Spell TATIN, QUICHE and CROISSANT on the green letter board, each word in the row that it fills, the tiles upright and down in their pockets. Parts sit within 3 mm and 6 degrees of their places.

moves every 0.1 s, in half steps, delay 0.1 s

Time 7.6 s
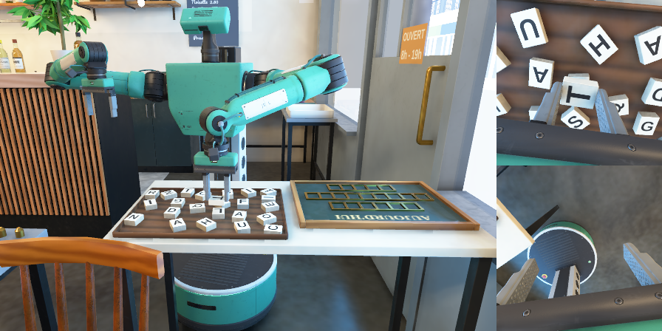C517 R365548559500600500409500542110e298514620 L480593471500600499402500517043e560509511

L613500544501534497500e595506562
L613498544499534498500
L613500544499534498500
L612500542502532499500
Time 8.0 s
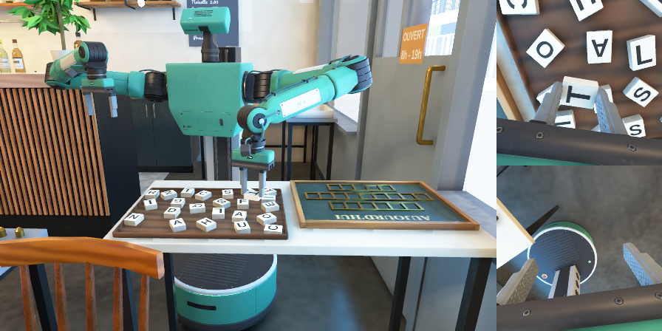C517 R365548559500600500409500542110e298514620 L508593482500600499411500545043e588513530

L612498542502534499500
L613498544499534498500e571526593
L610498543499532498500e564528597
L608500543501532497500e556538598
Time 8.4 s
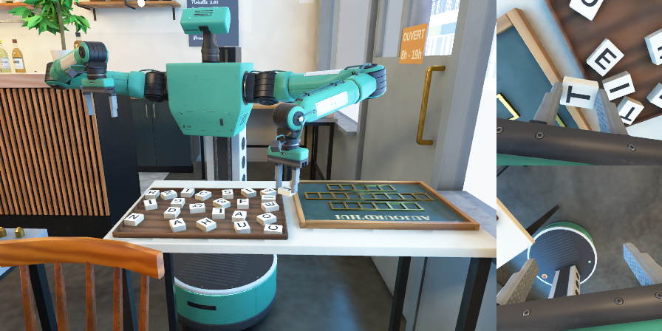C517 R365548559500600500409500542110e298514620 L533593491500600499425500567043e605519552

L612500542501534497500e550544604
L610498543499534498500
L610498543499532498500
L611498545500532500500
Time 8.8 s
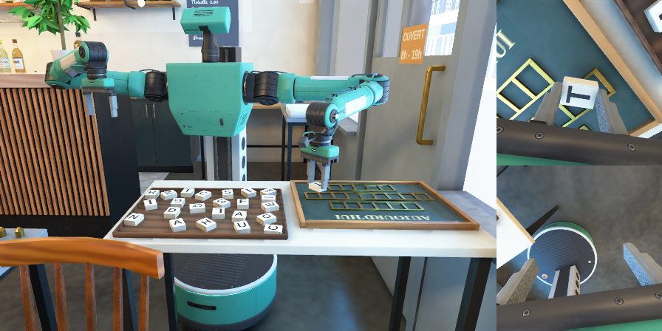C517 R365548559500600500409500542110e299514620 L557593500500600499445500584043e615529576

L613500544502534499500e514548598
L610500543501534497500e507544588
L610498541499532498500e501538582
L611498545499532498500e497532576
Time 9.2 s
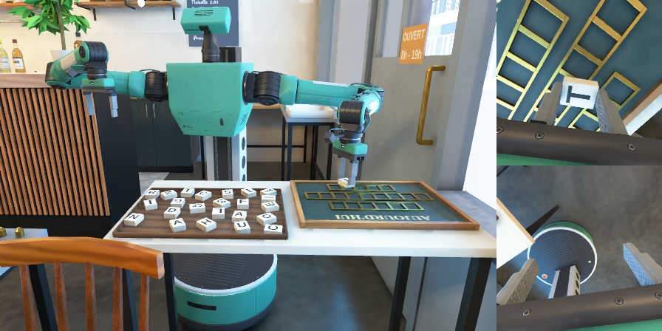C517 R365548559500600500409500542110e299514620 L579593508499600500466500594043e617537593

L610500543499534498500e495526569
L608506541501534497500e494520559
L591508536501528497500e494510542
L574510527499522498500e495506531
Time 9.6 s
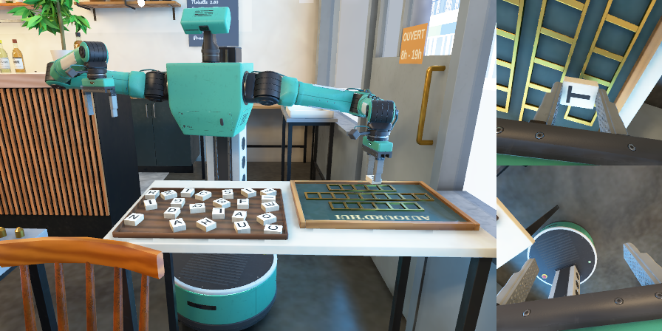C517 R365548559500600500409500542110e298514620 L603594517499600500491500600043e616544609

R499500503 L548510518499514498500
L527508512499508498500
L513502506
hold
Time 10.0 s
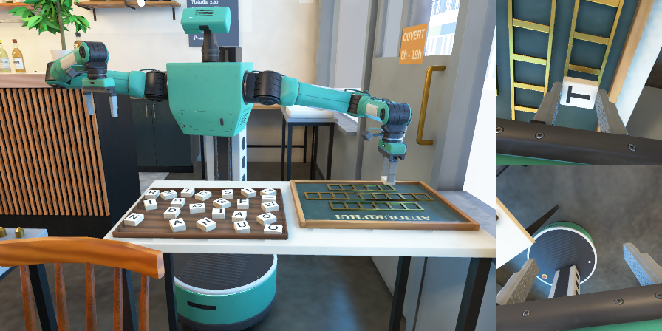C517 R365548559500600500409500542110e298514620 L616597521500600500504500600043e615545614

hold
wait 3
L496498501
hold
L496498501
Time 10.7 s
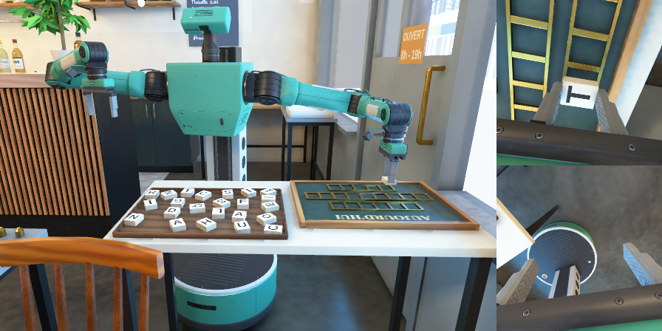C517 R365548559500600500409500542110e298514620 L616597521500600500503500600043e615545614

hold
hold
L497500503
L495504506500502500500
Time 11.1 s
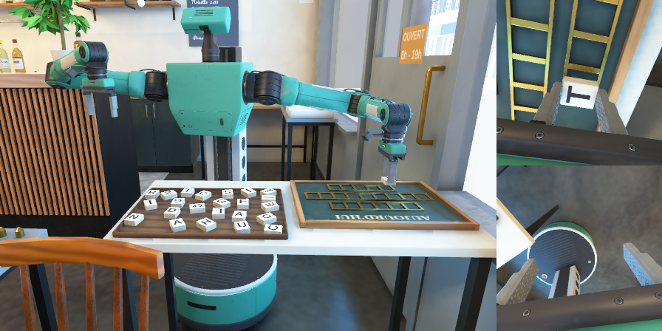C517 R365548559500600500409500542110e298514620 L615597521500600500503500600043e615545614

L495508506
L495512504
L497514503
L499514503
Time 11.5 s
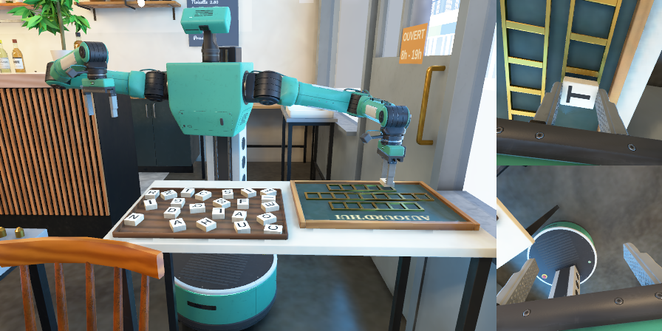C517 R365548559500600500409500542110e298514620 L614600522500600500504500600043e615544615

L501514502
L501510502
L499506503
Le499506498
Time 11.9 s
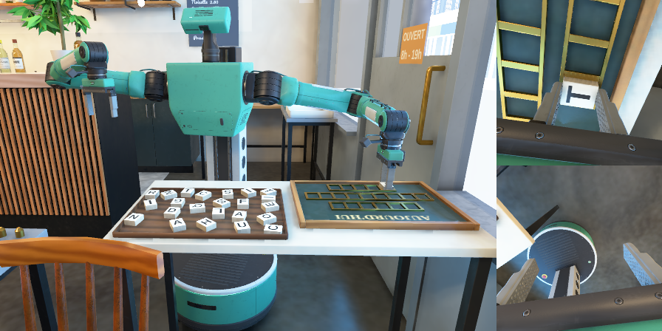C517 R365548559500600500409500542110e298514620 L614603522500600500504500600043e615544615

hold
hold
L501498502
hold
hold
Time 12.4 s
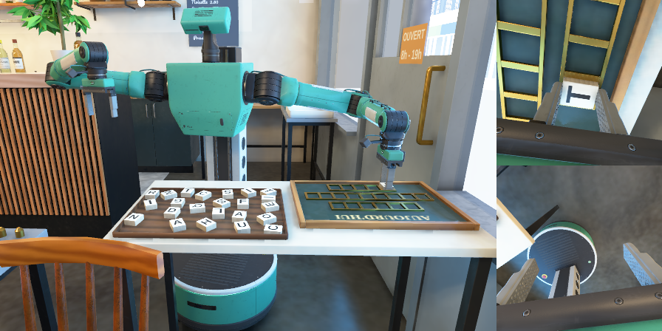C517 R365548559500600500409500542110e299514620 L614603522500600500504500600043e615545615

hold
L499498503500500500510
L499498503500500500508
hold
hold
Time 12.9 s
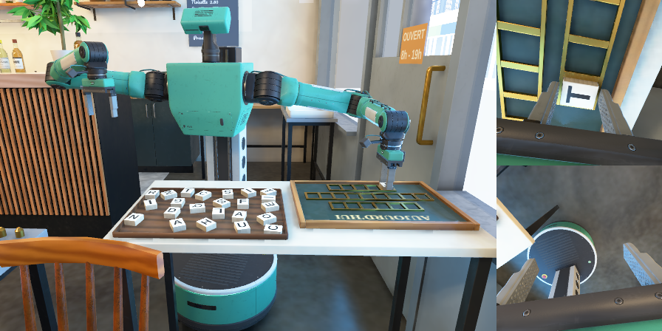C517 R365548559500600500409500542110e299514620 L614603522500600500504500600051e615545615

hold
L501486502
L499472503
L489470499
L479474494500498500500
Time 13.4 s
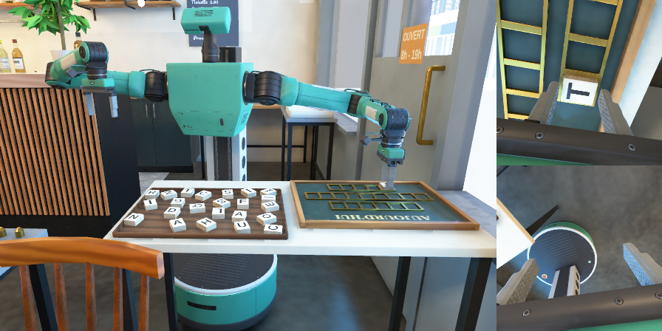C517 R365548559500600500409500542110e299514620 L614600522500600500504500600051e615545615

L459478484500496500500
L438482476500496500500e505496469
L416486468500494500500e506492452
L401490460500492500500e507482437
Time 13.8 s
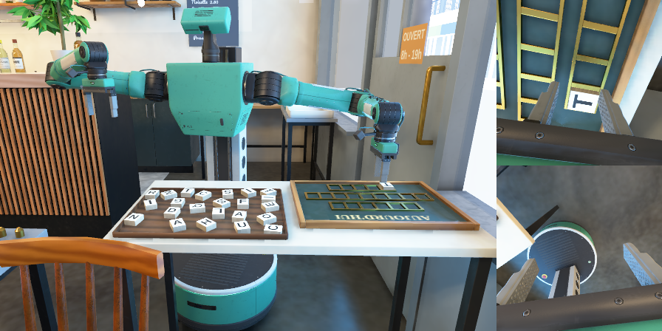C517 R365548559500600500409500542110e299514620 L605595518500600500502500600051e616543611

L394494458500492500500e507476429
L392496457498492501500e504468421
L392496457499492503500e501464416
L394498458499492503500e494460408
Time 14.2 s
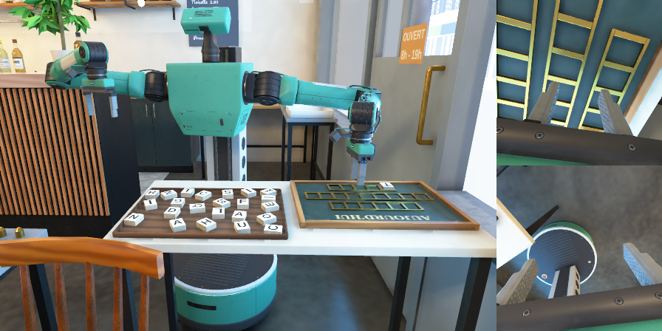C517 R365548559500600500409500542110e299514620 L580594508501600500495500600051e617536590

L394498458500490500500e487456401
L395498460500490500500
L394496458499492503500
L392496459499492503500
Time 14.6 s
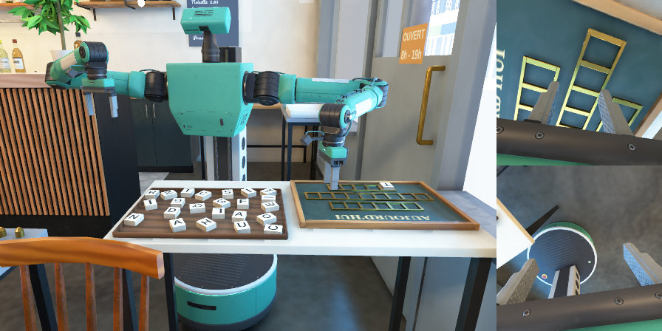C517 R365548559500600500409500542110e299514620 L556594498501600500487500599051e613526568

L392496457498492501500
L392496457498492501500e442456390
L394498458501492502500e433456395
L394498458501492502500
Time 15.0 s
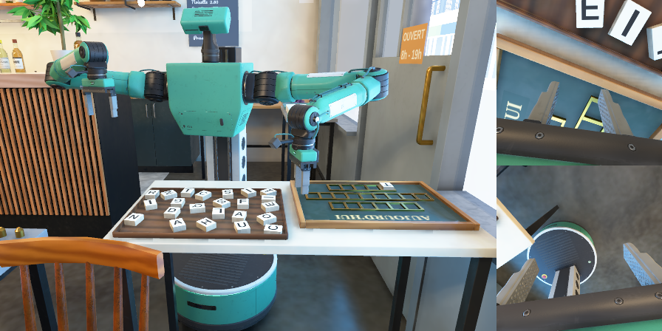C517 R365548559500600500409500542110e299513620 L535594490501600500482500598051e604519549

L394496458499492503500
L395496460498492501500
L394498458498492501500
L394498458501492502500e407486425
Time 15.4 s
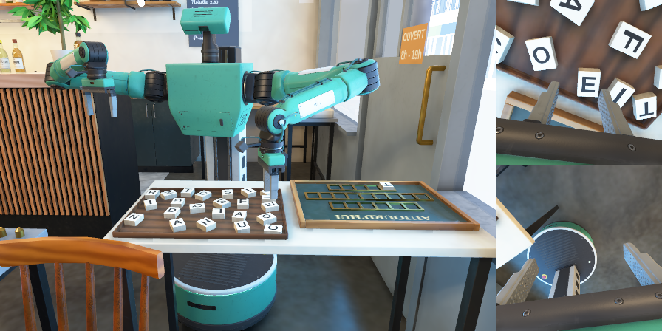C517 R365548559500600500409500542110e299514620 L508594479501600500475500597051e581512524

L396498457501492502500e405486434
L394498458498492501500
L395498460498492501500
L395496460498492501500
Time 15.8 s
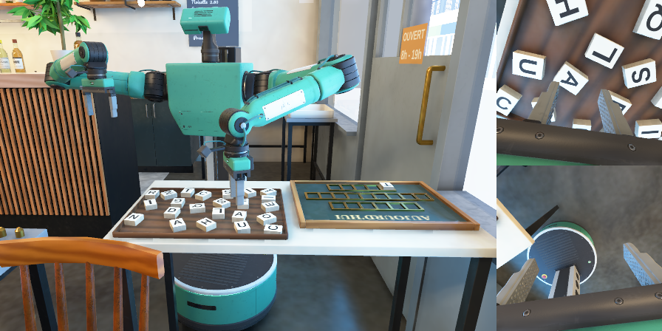C517 R365548559500600500409500542110e299514620 L484594470501600500469500595051e559510511

L396500457498490501500e394508458
L399506459499490503500e392512463
L411510463499494503500e405516473
L428514471498496501500
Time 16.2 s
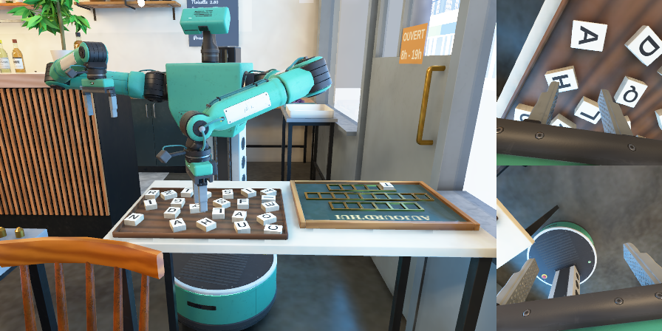C517 R365548559500600500409500542110e298514620 L461595461500600500462500592051e537512503

L452514480498496501500
L473512488
L492506494
L500500500
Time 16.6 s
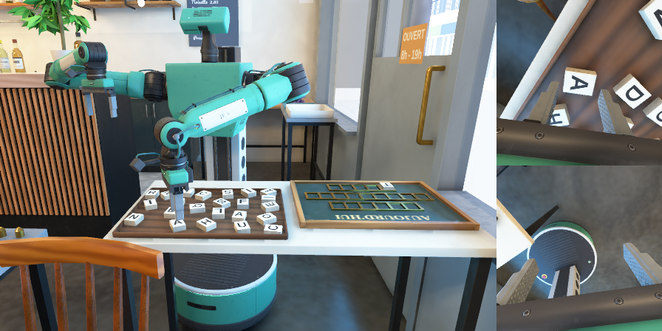C517 R365548559500600500409500542110e298514620 L450599457500600500460500592051e528516502

hold
hold
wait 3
L506500500
hold
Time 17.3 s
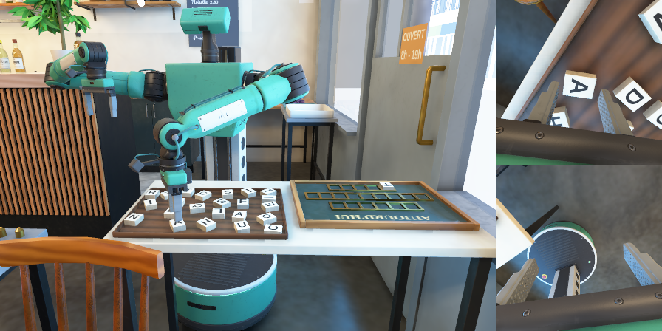C517 R365548559500600500409500542110e298514620 L450599457500600500460500592051e528515502

hold
hold
L501510504500496500500
L499522504500494500500
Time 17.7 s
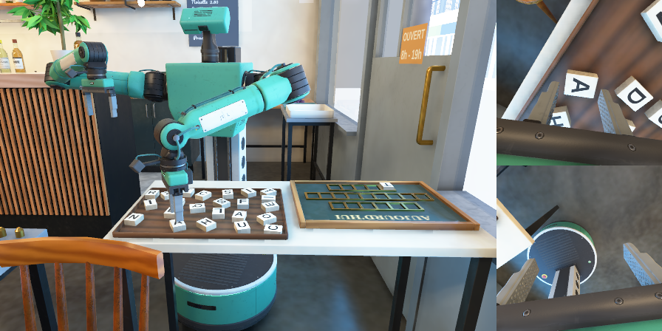C517 R365548559500600500409500542110e298514620 L451599456500600500460500592051e528516502

L499526503
L501522502
L503514503
L503506503501500502484
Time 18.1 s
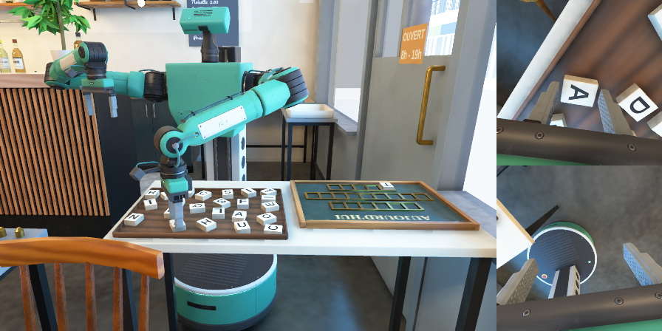C517 R365548559500600500409500542110e298514620 L451604457500600500458500591051e527519501

L503500501
hold
hold
L501494502
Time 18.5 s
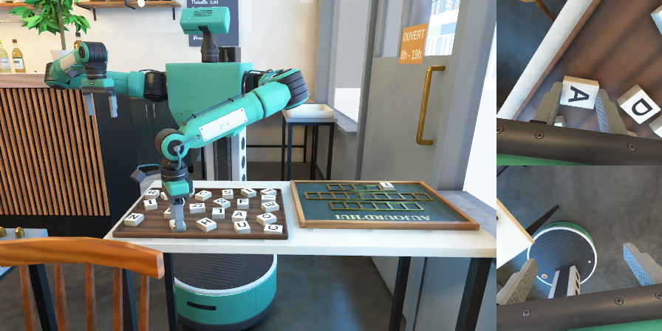C517 R365548559500600500409500542110e298514620 L451605457500600500458500591043e528519501

L501480502500500500491
L503464503e501480502
L513460506500494500500e508470504
L526462510500488500500e523476505
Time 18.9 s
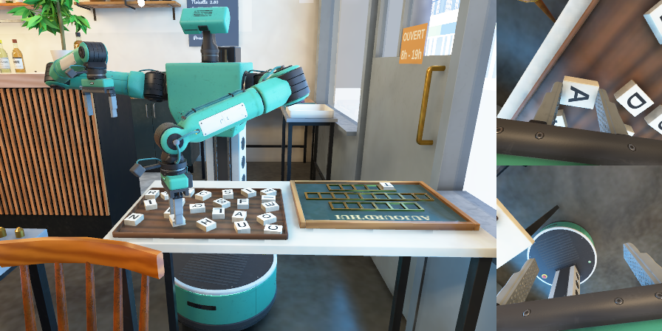C517 R365548559500600500409500542110e298514620 L451600457500600500457500590043e528517501

L547468521500478500500
L570474530500466500500
L590482539500458500500
L604488544500450500500e596480532
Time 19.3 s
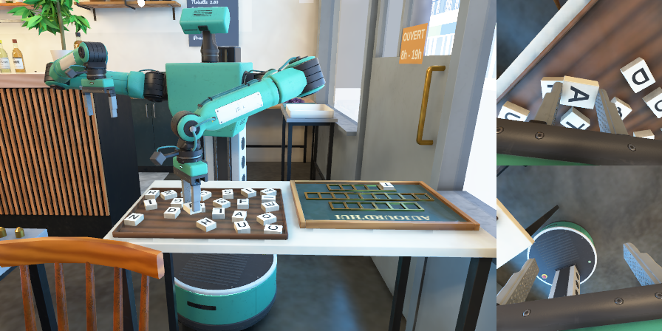C517 R365548559500600500409500542110e298514620 L466594463500600499436501577043e545510506

L610494549502446499500e599482540
L608496550502446499500e596490545
L608498548502446499500e594496550
L609500547500446500500e596502558
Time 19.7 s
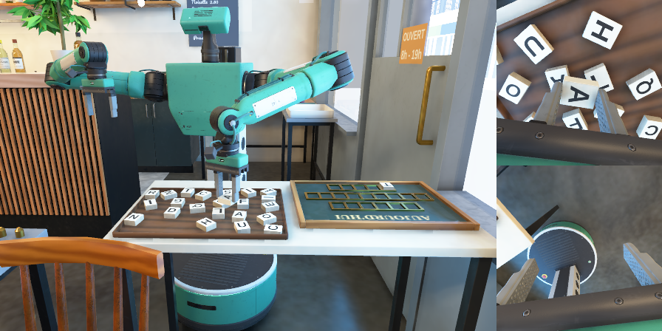C517 R365548559500600500409500542110e298514620 L490593473500600499410500544043e568507516

L609500547500446500500e594506565
L610500549502446499500
L610500549502446499500e592536578
L610498549500446500500
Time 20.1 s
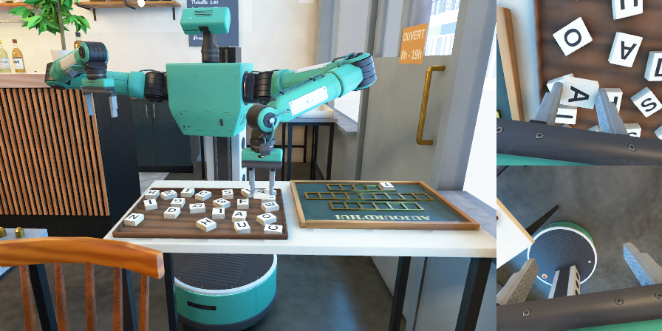C517 R365548559500600500409500542110e298514620 L514593484500600499400500503043e590511532

L609500547500446500500
L608498548502448499500
L608498548502448499500
L608500548500446500500
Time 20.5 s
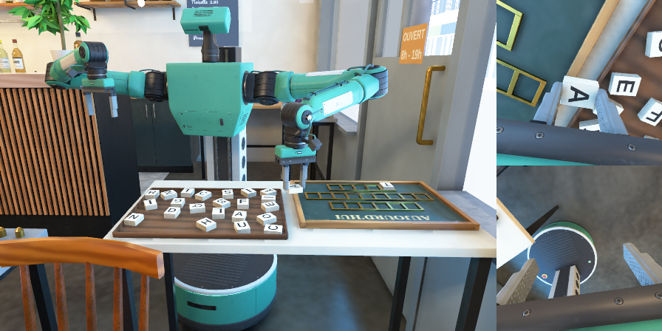C517 R365548559500600500409500542110e298514620 L535593493500600500405500468043e603518549

L610500549500446500500
L608498548501446497500
L608498548501446497500
L608498548500446500500e517554606
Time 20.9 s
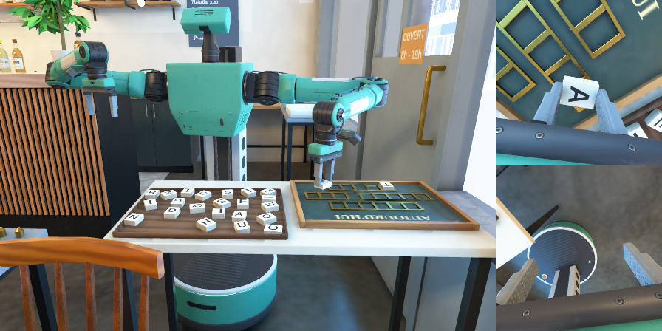C517 R365548559500600500409500542110e299514620 L563593504500600500431500428043e616531580

L608500550500446500500e510554604
L608500548501448497500e501548590
L608502548502448499500e495542583
L605508546500448500500e492530574
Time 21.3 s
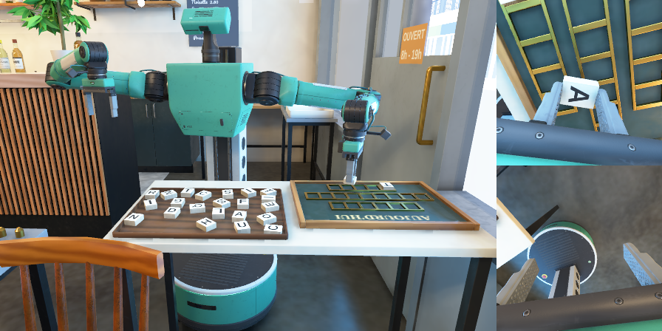C517 R365548559500600500409500542110e299514620 L587593514500600500466500406043e617543602

L591514540501456497500e492526561
L569516533501466497500e492520542
L547514521499476498500e495508525
L527510512500486500500
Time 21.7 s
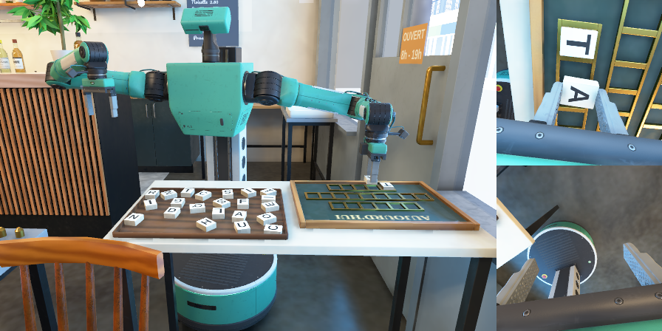C517 R365548559500600500409500542110e298514620 L603597521500600500493500400043e615547613

L513504506500494500500
hold
hold
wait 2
L496498501
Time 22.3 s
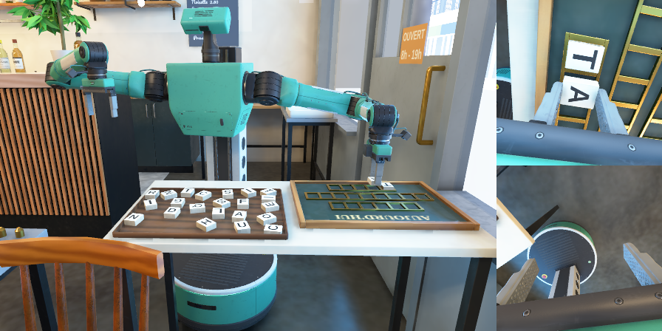C517 R365548559500600500409500542110e299514620 L605598522500600500496500400043e615547614

hold
L496498501
hold
hold
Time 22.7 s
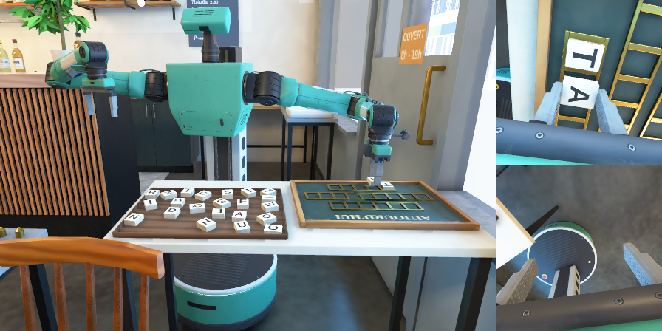C517 R365548559500600500409500542110e299514620 L604598522500600500496500400043e615547614

hold
L501502504500498500500
L504508505
L504514505
L501516504
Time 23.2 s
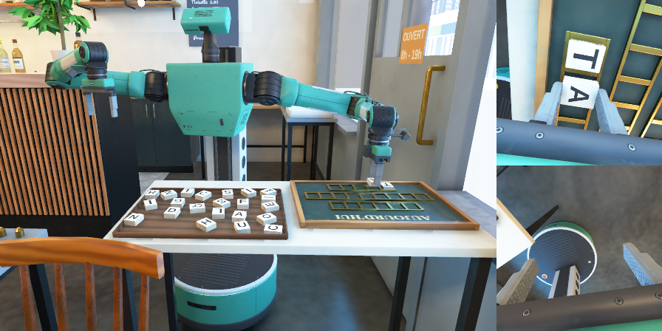C517 R365548559500600500409500542110e299514620 L605600522500600501497501400043e615547614

L499514503
L499512503
hold
hold
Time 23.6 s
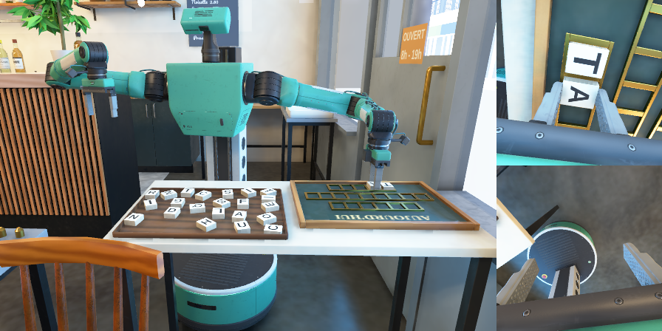C517 R365548559500600500409500542110e299514620 L605603522500600501497501400043e615547614

hold
L499500503500500500510
L499500503500500500508
hold
L500496500
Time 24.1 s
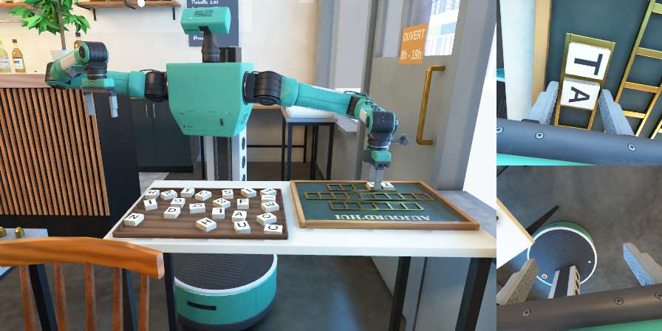C517 R365548559500600500409500542110e299514620 L605603522500600501497501400051e615547615

L500488500
L499474503e499506503
L492468502
L483472499500504500500
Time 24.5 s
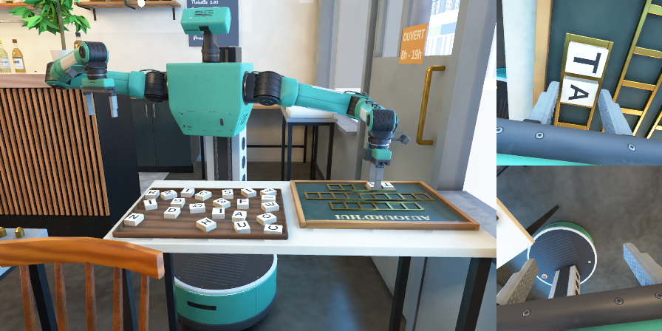C517 R365548559500600500409500542110e299514620 L605601522500600500497500400051e615547615

L463476497500510500500
L437480495499518498500e504494480
L413484492499524498500e505494471
L393488488500530500500e508484453
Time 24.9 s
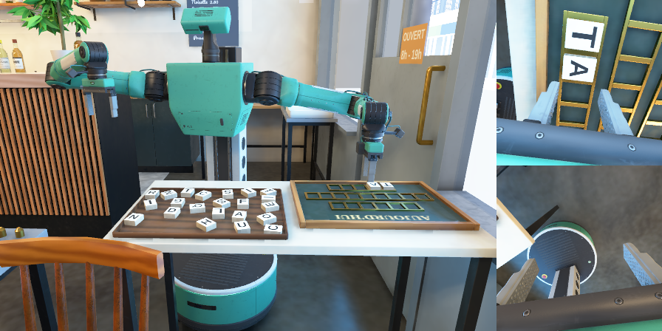C517 R365548559500600500409500542110e299514620 L596596521501600500489500401051e615546612

L381492488501534502500e508476439
L379496488501534502500e506470427
L381498488498532501500e506458418
L381498488500532500500e501452403
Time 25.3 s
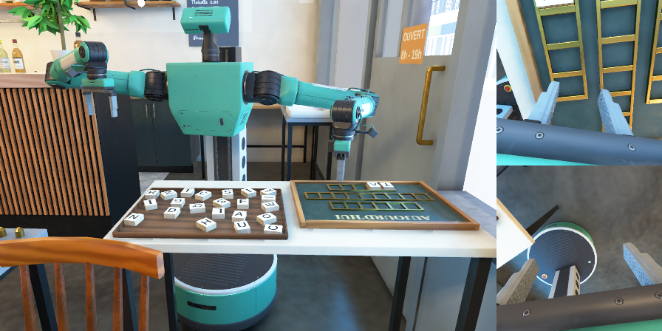C517 R365548559500600500409500542110e298513620 L571594519501600500465501406051e617542599

L376498487501534502500e491446387
L378496486499534503500
L381500488501534502500
L379504488501534502500
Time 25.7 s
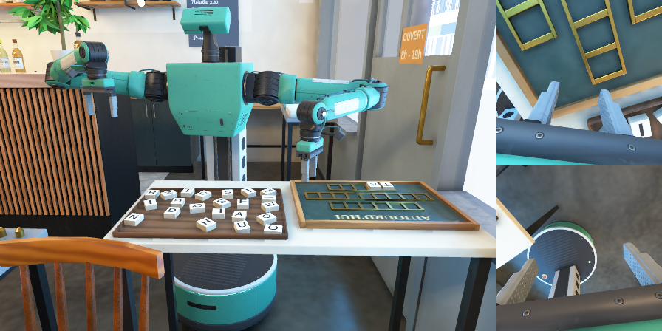C517 R365548559500600500409500542110e299514620 L545594516501600500442500418051e615530576

L388510490499530503500
L407514490499526503500
L431514493499520503500
L457512497499512503500
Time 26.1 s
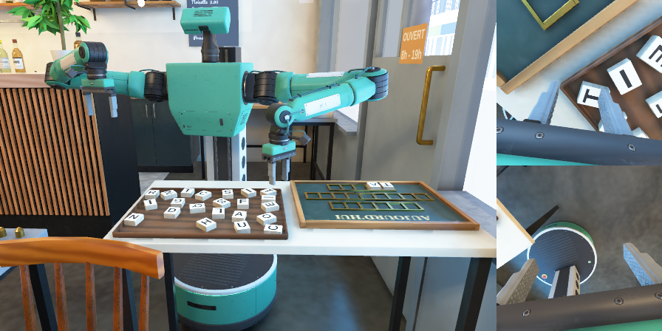C517 R365548559500600500409500542110e299514620 L521596514501600500425501434051e604519549

L477508499
L492504501501502502500
hold
hold
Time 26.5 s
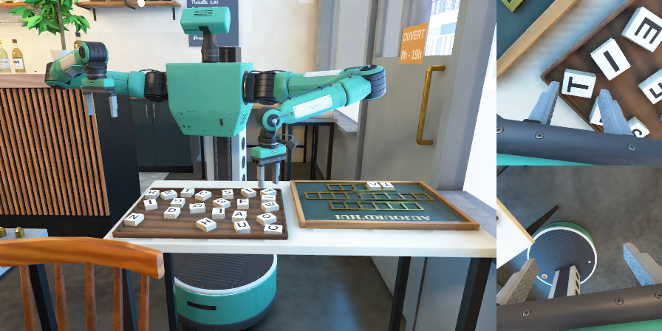C517 R365548559500600500409500542110e299514620 L514599513500600500421500438051e599518543

hold
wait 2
L503498501
hold
L502498499
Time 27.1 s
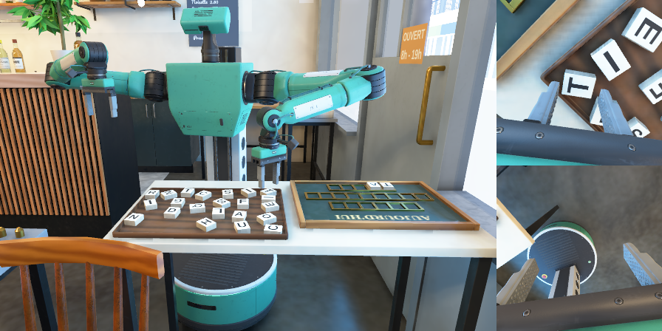C517 R365548559500600500409500542110e298514620 L515599513500600500421500438051e599518543

hold
hold
L501512502
L501524504
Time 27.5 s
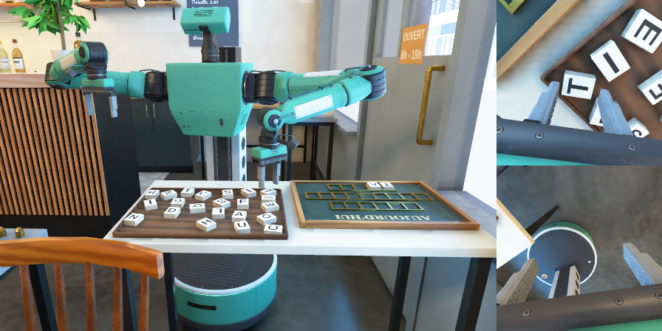C517 R365548559500600500409500542110e299514620 L515600513500600500421500438051e599518543

L499524504
L501522502
L501514502
L499504503498502501484
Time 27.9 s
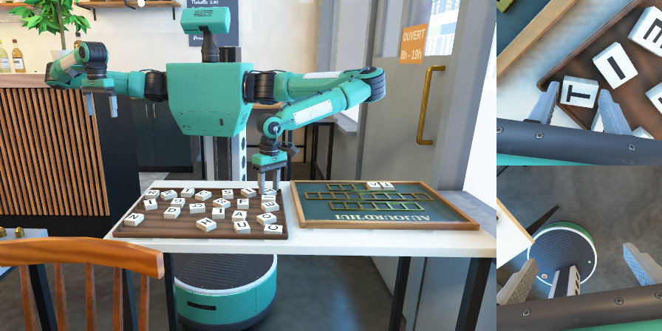C517 R365548559500600500409500542110e299514620 L515605513500600500421500438051e599519542

hold
L501500502500500500500
hold
L501496502500500500491
